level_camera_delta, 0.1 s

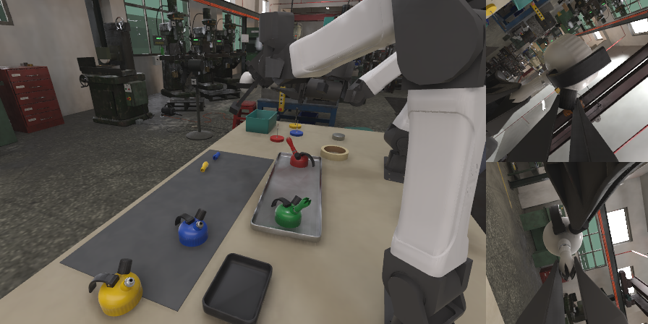R 97 102 746, -99 -12 9, 12 -99 1, 17. L 40 71 718, 7 2 100, -68 -73 6, 17. Camera 363, 0 43 90, 100 -1 0

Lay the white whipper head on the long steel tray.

R500501500466495503497 L500501500500500500490
